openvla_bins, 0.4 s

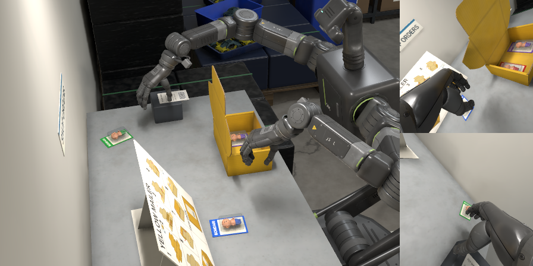R -157 -113 1833, 2 83 56, -87 29 -40, 86, tips 15 -4 124, 21 97 125, 4 97 125, -13 98 122, -28 96 106. L 173 76 1466, -4 80 60, 94 24 -25, 30, tips 15 -25 124, 21 -69 125, 4 -70 125, -12 -70 122, -27 -72 109. Base. Camera 1085, -5 -81 -58

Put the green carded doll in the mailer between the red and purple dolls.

74 142 117 126 112 120 228 128 128 128 128 128 128 128 128 128 128 128 128 128 128 128 128 128 128 128 128 128 78 128 128 128 128 128 128 128 128 128 128 128 128 128 128 128 128 128 128
